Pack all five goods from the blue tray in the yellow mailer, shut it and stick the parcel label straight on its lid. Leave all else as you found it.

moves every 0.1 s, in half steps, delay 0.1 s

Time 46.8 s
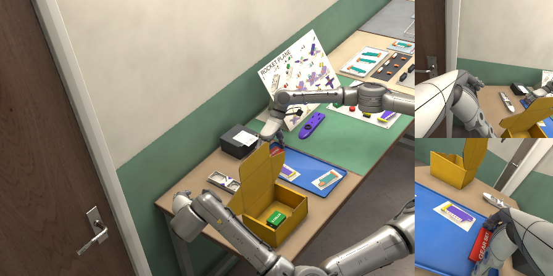C538 R517849656505599490425498434095t510496634i525606636m507606635r488607632e614792652 L454778526546567558578500438104t509510633i525388635m507387635r489387631e522786449

Rt500503500i500497500m500495500r500496500
Rt500503500i500497500m500495500r500496500
Ri500497500m500495500r500496500
Rt500503500i500497500m500495500r500496500
Ri500497500m500495500r500496500
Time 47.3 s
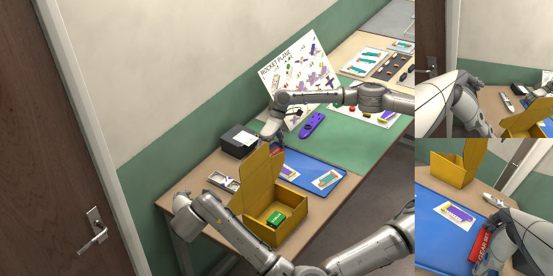C538 R517849656505599490425498434083t510500634i525600636m507598635r489600632e614792652 L454778526546567558578500438104t509510633i525388635m507387635r489387631e522786449

Rt500498500i500497500m499500500r500496500
Ri500497500m500501500r500496500
Ri500497500r500496500
Rt500499500i500497500r500495500
Rt500499500i500497500r500501500
Ri500497500
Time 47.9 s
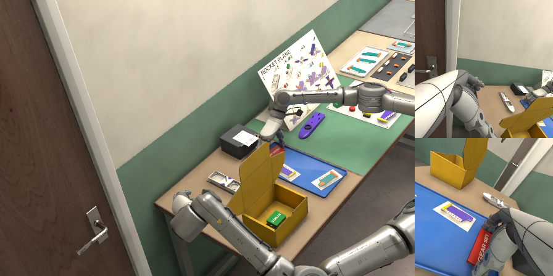C538 R517849656505599490425498434084t510497634i525596636m507598635r489594632e614792652 L454778526546567558578500438104t509510633i525388635m507387635r489387631e522786449

Ri500497500
Rt500501500i500501500m500499500
Rt500507501i500499500m500498500
Rt500511502i499497500m500497500r500499500
Rt500512502i499494500m500497500
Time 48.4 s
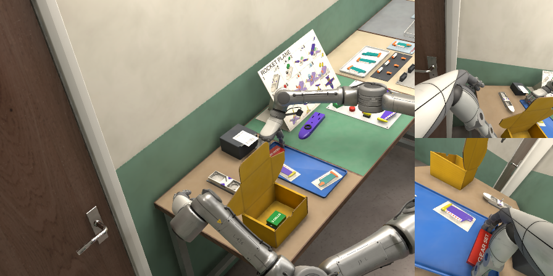C538 R517849656505599490425498434081t510499634i525595636m507597635r488596632e614792652 L454778526546567558578500438104t509510633i525388635m507387635r489387631e522786449

Rt500510501i499493500m500497500
R505496498t499509501i500492500
R503492497t499509501r500498500
R504482499t499509501
R504470499t499509501
R511452493t499510501e509474511
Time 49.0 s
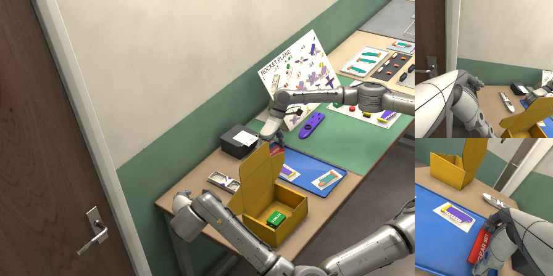C538 R517847655505599490425498434080t510499635i525594636m507596636r489596632e614790653 L454779526546567558578500438104t509510633i525388635m507387635r489387631e522786449

R522428480t499510501e524464529
R533412467t499510501e542462538
R542408457498502499500t499509501e550462539
R551426446498504499500t499509501e554468540 Le498498506
R562452432t499509501e562478541
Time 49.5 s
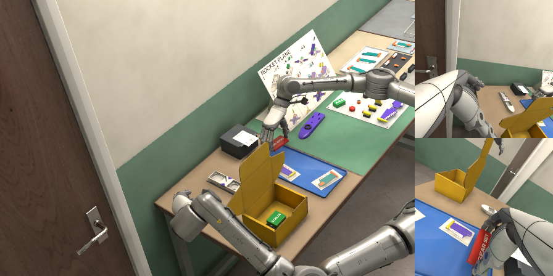C538 R524827648505599491424498435080t510499635i525594636m507596636r489596632e628780664 L454778526546567558578500438104t509510633i525388635m507387635r489387631e522786448

R571474423498502499500t499509501
R574484420498504499500t498509501
R575492418t498509500
R573494417498502499500t498510500
R573494417498502499500t498510501e537492515
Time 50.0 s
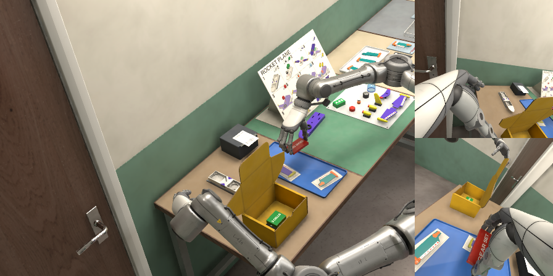C538 R542822627505599491422498437080t510499634i525594636m507595636r489595632e644777673 L454778526546567558578500438104t509510633i525388635m507387635r489387631e522786449

R571494417498504499500t498510501m500498500e532486511
R556494411t498510501i499492500m500497500
R529496404498502499500t498511501
R491496404t498511501
R454500412498502499500t498511501
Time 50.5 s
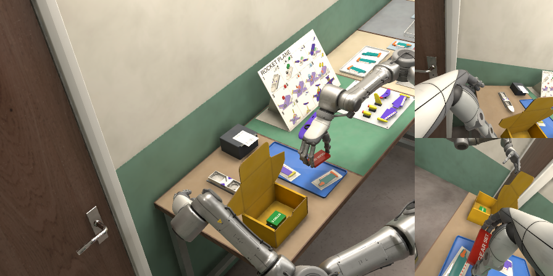C538 R555821603505599490420498440079t510499634i525594636m507595636r489595632e643774672 L454778526546567558578500438104t509510633i525388635m507387635r489387631e522786449

R432500421t498511501
R423500429t498511501
R422498431t498511500e410504443
R421500430t498511500e413502438
R420500432t498510501e417504433
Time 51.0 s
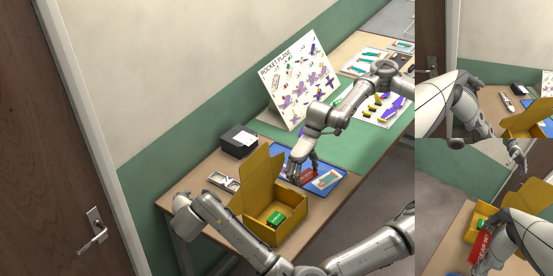C538 R536821583506599490420498440079t510499634i525594636m507595636r488595632e619775658 L454778526546567558578500438104t509510633i525388635m507387635r489387631e522785448

R420502432499502502500t498510501e420506426
R420498432t498510501e424504421
R420500432t497511501i500493500m500498500e430500416
R437498449t497511501e446502430
R471498475t497511501e476504466
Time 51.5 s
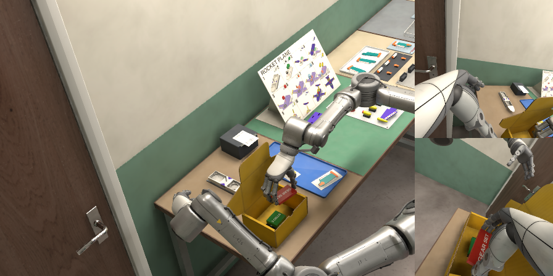C538 R514822564506599489419499441079t510499634i525594636m507595636r488595632e600775638 L454779526546567558578500438104t509510633i525388635m507387635r489387631e522785448

Rt497511501
Rt497511500
Rt497511500
Rt497511500
Rt497511501
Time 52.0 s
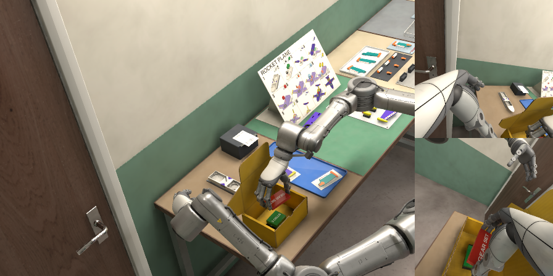C538 R512822563505599489419498441079t510499634i525594636m507595636r489595632e600775637 L454778526546567558578500438104t509510633i525388635m507387635r489387631e522785448

R500498500t497511501
R499498502t497511501
Rt497511501
Rt497511501
Rt497511501
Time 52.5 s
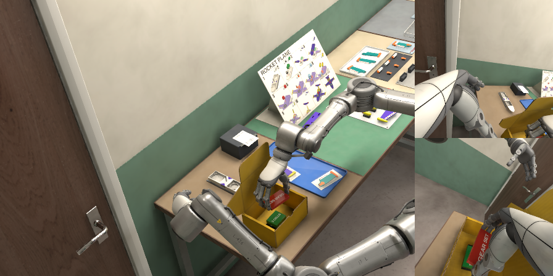C538 R511822563505599489419498441079t510499634i525594636m507595636r489595632e600775637 L454779526546567558578500438104t509510633i525388635m507387635r489387631e522785448

R504504501t497511501
R501532504t497511501
R495566507t497511500
R493582508t497511500
R495580507t496511500
R499556504t496510501
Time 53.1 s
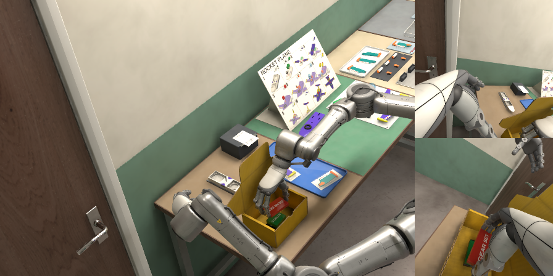C538 R510836564505599489419498441079t510499634i525594636m507595636r489595632e599786636 L454779526546567558578500438104t509510633i525388635m507387635r489387631e522785448

R502532501t496511501
R504512499t496511501
Rt496511501
Rt496511501r501499500
Rt496511500
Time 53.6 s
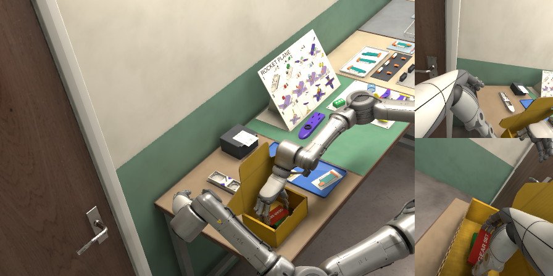C538 R510843564505599489419498441079t510499634i525594636m507595636r489595632e600789636 L454778526546567558578500438104t509510633i525388635m507387635r489387631e522785448

Rt496511500
Rt496511500r500499500
Rt496511501
R504496501t496511501
Rt496511501
Rt496511501
Rt496511500m500498499
Rt496511500
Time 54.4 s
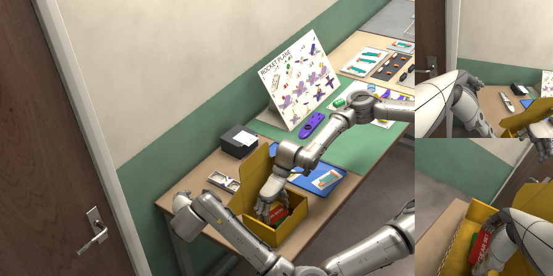C538 R510842564505599489419498441079t510499634i525594636m507595636r489595632e600789636 L454778526546567558578500438104t509510633i525388635m507387635r489387631e522785448

Rt498505500i500496500m500499500
Rt500500501i500499500m500500501r500499500
R504494501t500499500i500501500r500501500
Rm500501500
R503494499t500500501i500502500m500502500r500502500
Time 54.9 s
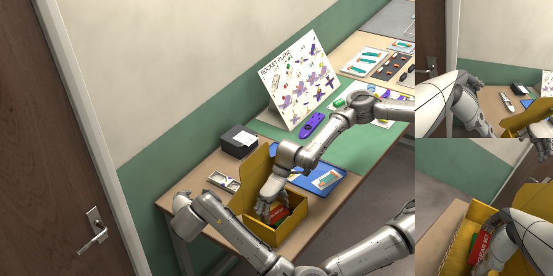C538 R510842565505599489419498441082t510497634i525595636m507595636r489596632e600788636 L454778526546567558578500438104t509510633i525388635m507387635r489387631e522785448

R503494499t500499500r500502500
R505470498t499496500i500505500m500505500r500506500e496480499
R510430495t499492498i500512500m500512500r500512500e497454503
R517408500500504500500t499489496i499516499m500516499r500515500
R528414512500508500500t499489494i499515497m500515497r500515498
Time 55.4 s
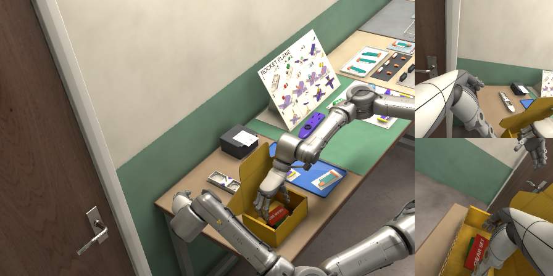C538 R511830564505599489418498442102t509489633i525608636m507607636r489608632e600780638 L454779526546567558578500438104t509510633i525388635m507387635r489387631e522786449

R538438526500516500500t499489494i499512495m500512495r500512496
R547466542500528500500t499493496i500507496
R552486552500534500500t500498498
R555494555500536500500t500501500
R557496556500536500500t500502501
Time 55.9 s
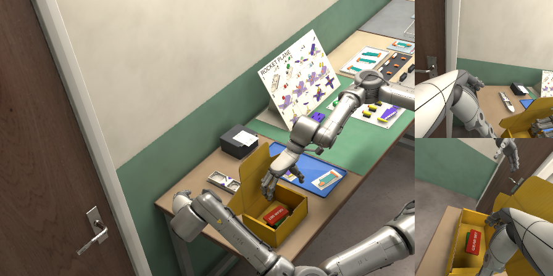C538 R523821575501599489407497465104t508480627i525619631m507619631r489620628e611776651 L454778526546567558578500438104t509510633i525388635m507387635r489387631e522786449

R557498556501534498500t500502502
R556498558501534498500
R554498559501536498500t500502501e548498540
R549500559501536498500e544498532
R541500559501536498500e538500526
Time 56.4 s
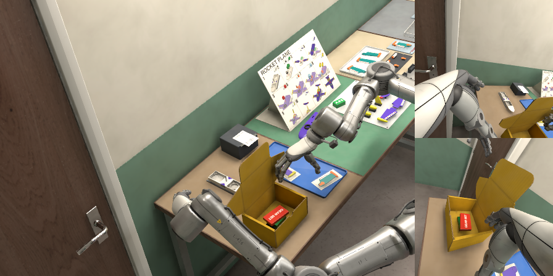C538 R536821591497599489400497497104t508483629i525619631m507619631r489620628e625777663 L454778526546567558578500438104t509510633i525388635m507387635r489387631e522786449

R529500557501534498500
R517500555500534500500
R503502552500536500500
R494502549501536498500
R486504546501536498500
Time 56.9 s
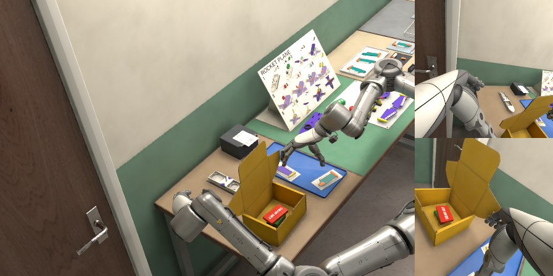C538 R539821605494599490405497530104t508483629i525619631m507619631r489620628e631778666 L454778526546567558578500438104t509510633i525388635m507387635r489387631e522786449

R480504546500536500500
R475504547502536501500
R473504548502536501500e477496488
R474506546502536501500
R474508544500534500500
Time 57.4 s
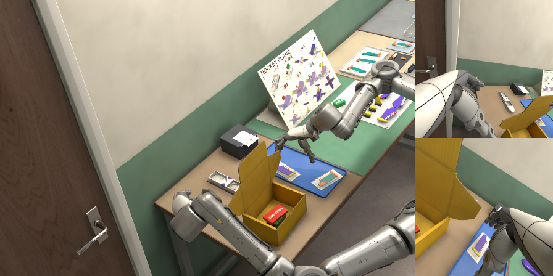C538 R532823618491599492420498560104t508483629i525619631m507619631r489620628e627778664 L454779526546567558578500438104t509510633i525388635m507387635r489387631e522786449

R475522542500532500500
R475542540502528501500
R479566537502520501500
R483586532502514501500e489550488
R490574522502510501500
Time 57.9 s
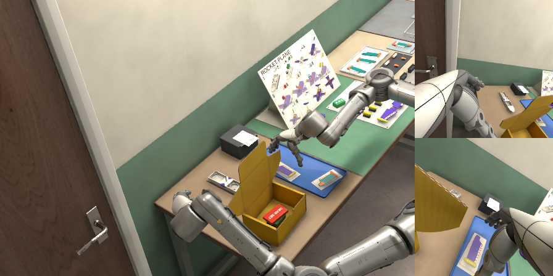C538 R525837628490599495436498577104t508483629i525619631m507619631r489620628e622786660 L454779526546567558578500438104t509510633i525388635m507387635r489387631e522786449

R497536508
R502506501
R504498499499500502500
hold
R502510501
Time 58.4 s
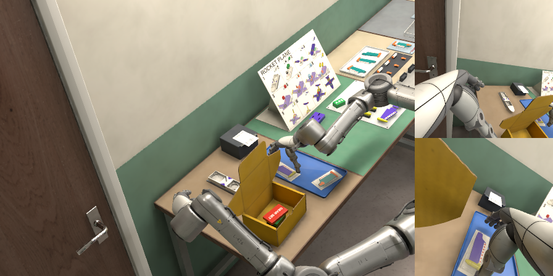C538 R524842629490599495438497578104t508483629i525619631m507619631r489620628e622789660 L454778526546567558578500438104t509510633i525388635m507387635r489387631e522786448

R500530500
R503538499
R503530499
R503516499
hold
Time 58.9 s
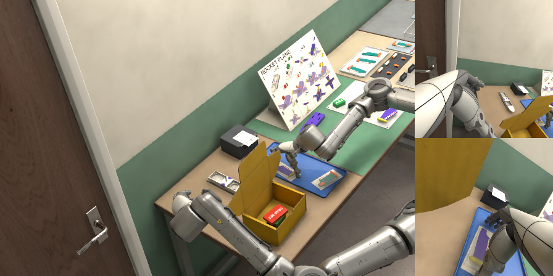C538 R524849629490599495438497578104t508483629i525619631m507619631r489620628e622794659 L454779526546567558578500438104t509510633i525388635m507387635r489387631e522786449

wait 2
Rt500503502i500497502m499498502r500496502
Rt500504503i500496503m499496503r500494503
Rt500505503i500495503
Rt501505503i500494503m500495503r499495502
Rt501507502i500493502m500495502r499495501
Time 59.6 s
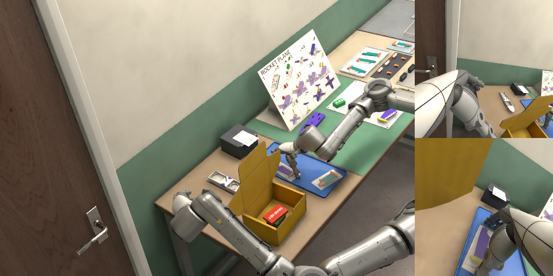C538 R524849629490599495438497578104t508487632i525615634m506616634r489614631e622794659 L454779526546567558578500438104t509510633i525388635m507387635r489387631e522786449

Rm500495501
Rt500500501m500495500r500495500
Rt500498499i500499500m500495500r501500500
Rm500495500
Rt501506501i500498500m501500500r500499500
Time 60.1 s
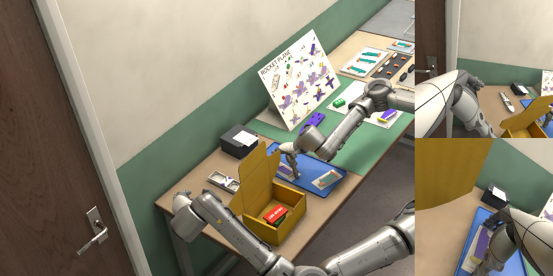C538 R524849629490599495438497578104t509488632i525610635m506609635r489610631e622794659 L454779526546567558578500438104t509510633i525388635m507387635r489387631e522786449

Rt501513503i500496501m501500500r500499500
Rt501516504i500494502m500498501r500498500
Rt500516503i500492502m500495500r500497501
Rt500514503i499491502
Rt500513502m500494500
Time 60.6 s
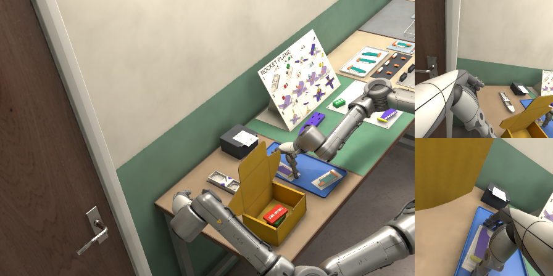C538 R524849629490599495438497578101t509493633i525609635m507610635r489610631e622794659 L454778526546567558578500438104t509510633i525388635m507387635r489387631e522786449

Rt500513502
Rt500514502r500498500
Rt500514503
Rt500513503
R502496501t500513503
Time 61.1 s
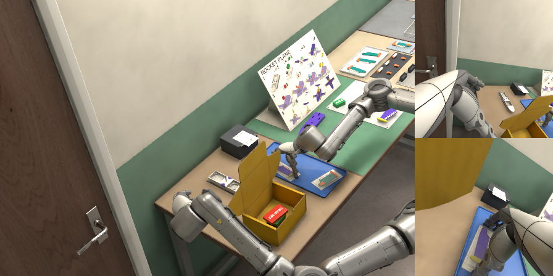C538 R524849629490599495438497578100t509492633i525608636m507609635r489609631e622794659 L454779526546567558578500438104t509510633i525388635m507387635r489387631e522786449

R502492501t500514502m499496501
R504484501t500514502
R504474499t500514502i500493502
R506456496500502500500t499513502r500497501e492470499
R508432490500506500500t499513502e490458499
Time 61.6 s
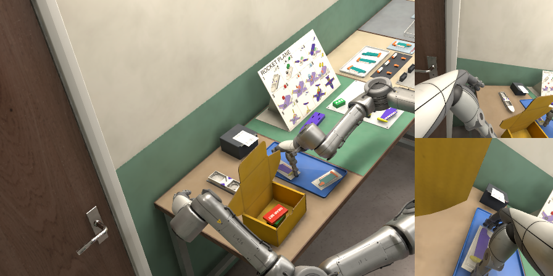C538 R524845629490599495438497578100t509493633i525609636m506609636r489609631e622791659 L454779526546567558578500438104t509510633i525388635m507387635r489387631e522786449

R512414483500508500500t499513502m500495500e485454495
R520410473500510500500t499513502r500498500e482454492
R528420461500516500500t499513502e476460485
R535444447501526498500t499513502i500493501m500496500e468464476 Le497502508
R540466433501532498500t499513502e459450467
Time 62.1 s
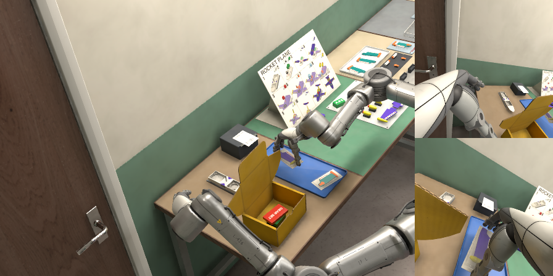C538 R529825622488599496447497585100t509492633i525608636m506609635r489609631e618779657 L454778526546567558578500438104t509510633i525388635m507387635r489387631e522786449

R544480422501534498500t499513502r500497501e454428456
R534488419501536498500t499514502e448422444
R516492419499536497500t499514502e438428423
R488494418499534497500t499513502r500498500e435428408
R463498417501534498500t499513502e430432385
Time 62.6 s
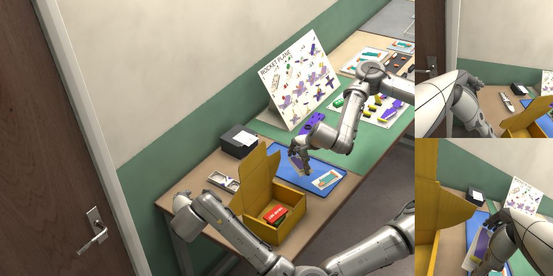C538 R536821602488599500477497597100t509492633i525608635m506609635r489609632e604760640 L454778526546567558578500438104t509510633i525388635m507387635r489387631e522786449

R445498420500534500500t498513502e431440368
R438498421500532500500t498513502e438472368
R437498425500532500500t498513502e445510373
R439500426500532500500t498513502e450530368
R442500429499530502500t498513502e458548371
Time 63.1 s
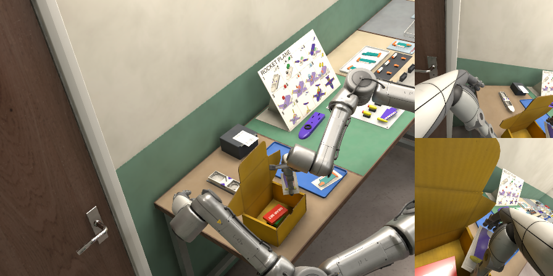C538 R520821581490599504508497600100t509492633i525608635m506609635r489609631e588755606 L454779526546567558578500438104t509510633i525388635m507387635r489387631e522786449

R463498453501518503500t498513502e475542413
R491500484501506503500t498513502
Rt498513502r501497501
Rt498513502
R502498501499500502500t498513502
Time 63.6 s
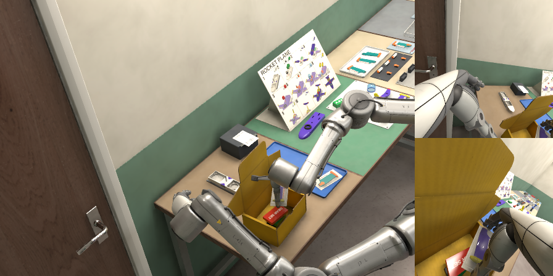C538 R513821573490599505520497598100t509492633i525608636m506609635r489609631e585760596 L454778526546567558578500438104t509510633i525388635m507387635r489387631e522785449

Rt498513502r500498500
Rt498513502r500499500
Rt498513502
Rt498513502r500498500
Rt498513502
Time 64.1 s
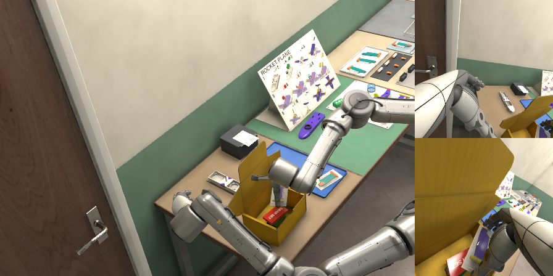C538 R513821572489599505520497598100t509492633i525608635m506609635r489609631e585760596 L454779526546567558578500438104t509510633i525388635m507387635r489387631e522786449

R504498501t498513502
Rt498513502r500497501 L504498501
R505498504t498513502 L505498504
R506498508t498513502 L504496508 B499502501
R505498510t498513502r500498500 L505496510 B498503501
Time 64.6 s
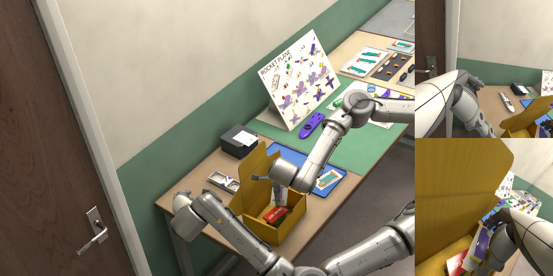C538 R513821573489599505520497598100t509492633i525608636m506609635r489609632e585760596 L454778526546567558578500438104t509510633i525388635m507387635r489387631e522786449

R505498510t498513502 L504498512 B497504502
R506498513t498513502 L504498514 B497504502
R506498519500502500500t498513502r500497501 L504496520500502500500 B496505502
R505498523t498513502 L504498525 B496506503
R506498525t497513502 L505498527 B495507503
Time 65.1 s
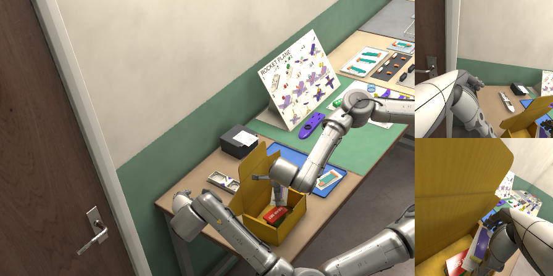C538 R513822573489599505520497598100t509492633i525608636m506609635r489609632e585760596 L454779526547567558578500437104t509510633i525388635m507387635r489387631e521786447

R507496523500502500500t497513502r500498500 L505496527 B495508504
R507496528t497513502 L506498532500502500500 B494508504
R508498530500502500500t497513502 L505498534 B494509504
R509500535t497513502 L505498540500502500500 B493510504
R508498537500502500500t497513502r500497501 L505496540 B493510505
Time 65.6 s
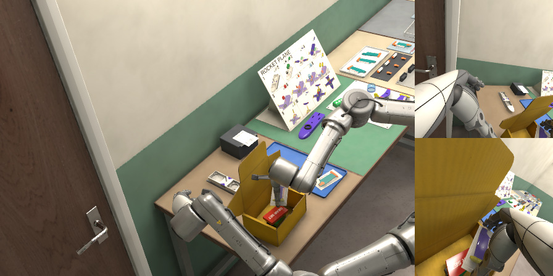C538 R513821573489599505520497598100t509492633i525608636m506609635r489609631e585759596 L454778526547567558578500437104t509510633i525388635m507387635r489387631e520786445

R508498537t497513502 L505498542499502502500 B492511505
R510496539500502500500t497513502 L506496544 B492512505
R509498541500504500500t497513502r500498500e507496522 L507496547502502501500 B492512506
R508498543t497513502 L507498547502502501500 B491512506
R508496545500502500500t497513502 L506498549500502500500 B491513506
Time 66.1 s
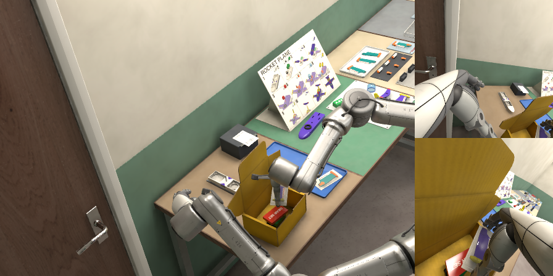C538 R513822573490599505520497598100t509492633i525608636m506609635r489609631e586758595 L454779526546567558578500438104t509510633i525388635m507387635r489387631e519787442

R510496546500502500500t497513502 L508496551500502500500 B491513506
R510498546500502500500t497513502 L505498553500502500500 B490513507
R511500548500504500500t497513502r500497501 L504498554500502500500 B490514506
R511498548t497513502 L507496553499502502500 B490515506
R509498548500502500500t497513502 L507496553499504502500 B490514507
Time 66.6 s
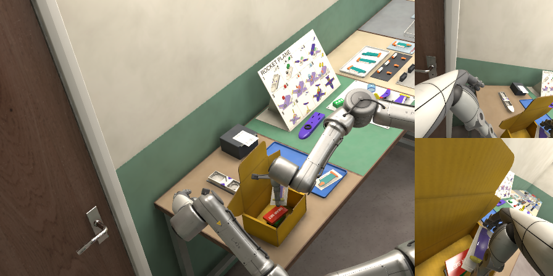C538 R513821573490599505520498598100t509492633i525608636m506609635r489609632e587758593 L454778527546567558578500438104t509510633i525388635m507387635r489387631e517786440

R509498548500502500500t497513502r500498500 L505498553 B490514507
R510496550502504501500t497513502 L506496555502502501500 B490514507
R511498548t497513502e511498523 L506498555 B490514506
R511498548500502500500t497513502e512500525 L505498553500502500500 B490514506
R511498548500502500500t497513502e514500526 L507498553 B490514507
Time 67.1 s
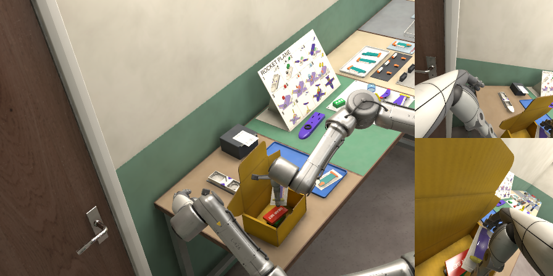C538 R513821573490599505520497598100t509492633i525608636m506609635r489609631e589757590 L454779526547567558578500437104t509510633i525388635m507387635r489387631e517785439

R509498548500504500500t497513502r500497501 L507496553500502500500 B491514507
R510496546t497513502 L506496551 B491514506
R508498543500502500500t497513502 L506498551499502502500 B491513506
R508498543500502500500t497513502r501498500 L506498549499502502500 B491513506
R511496542499502502500t497513502 L507496547502502501500 B491512506
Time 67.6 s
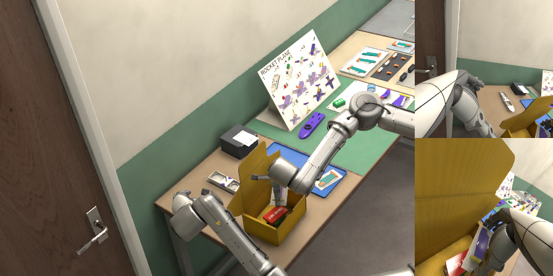C538 R513821573490599505520497598100t509492633i525608636m506609635r489609632e591757587 L454778526546567558578500438104t509510633i525388635m507387635r489387631e518783437

R509498541499502502500t497513502 L507498547502502501500 B491512505
R508500539500502500500t497513502 L506498542500502500500 B492511505
R508498537500504500500t497513502r500497501 L507498541 B493511505
R507498534t497513502 L504498537499502502500 B493510505
R508498532t497513502 L505498535 B493510504
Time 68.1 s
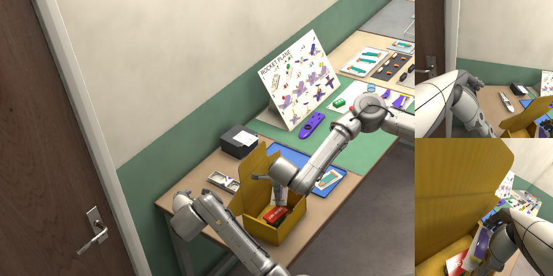C538 R513822573490599504520498598100t509492633i525608636m506609635r490609632e593757584 L454779526547567558578500437104t509510633i525388635m507387635r489387631e519781437

R508498530502502501500t497513502r500498500e507498509 L507494534 B494509504
R507498528t497513502 L508496532500500500500 B495508504
R504496525t497513502 L505498527 B495507504
R505498523t497513502 L506500525500502500500 B495506503
R506498519500502500500t497513502 L505498521 B496506502
